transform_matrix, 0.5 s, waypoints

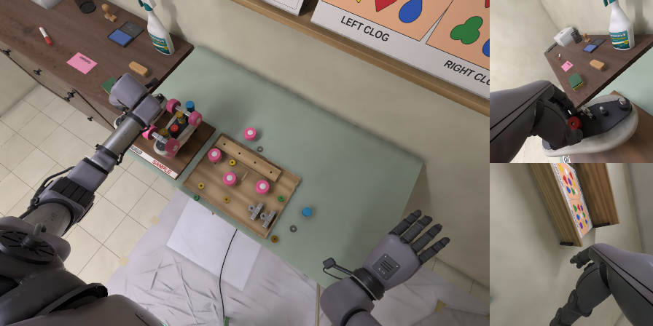R 444 -255 299, 75 -49 -44, 58 16 80, 96, tips 15 -12 123, 26 105 124, 5 106 125, -16 106 122, -40 102 103. L 413 621 139, 0 0 -100, -11 -99 0, 27, tips 15 -25 125, 22 -67 126, 5 -67 125, -11 -40 66, -27 -37 60. Base. Head 33 69. Camera 207 30 869, 30 20 -93, 54 -84 0
right matrix: 0.322 0.575 0.752 0.444 0.858 0.159 -0.488 -0.255 -0.400 0.802 -0.443 0.299; gripper: 0.096; thumb: 0.015 -0.012 0.123; index: 0.026 0.105 0.124; middle: 0.005 0.106 0.125; ring: -0.016 0.106 0.122; little: -0.040 0.102 0.103
left matrix: 0.994 -0.108 -0.003 0.413 -0.108 -0.994 -0.003 0.621 -0.003 0.003 -1.000 0.139; gripper: 0.027; thumb: 0.015 -0.025 0.125; index: 0.022 -0.067 0.126; middle: 0.005 -0.067 0.125; ring: -0.011 -0.040 0.066; little: -0.027 -0.037 0.060
base: 0.000 0.000 0.000
head: 0.575 1.201

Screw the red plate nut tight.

left matrix: 0.633 -0.774 0.004 0.413 -0.774 -0.633 -0.001 0.620 0.004 -0.002 -1.000 0.139; gripper: 0.006; index: 0.021 -0.056 0.126; middle: 0.005 -0.056 0.126
head: 0.572 1.200
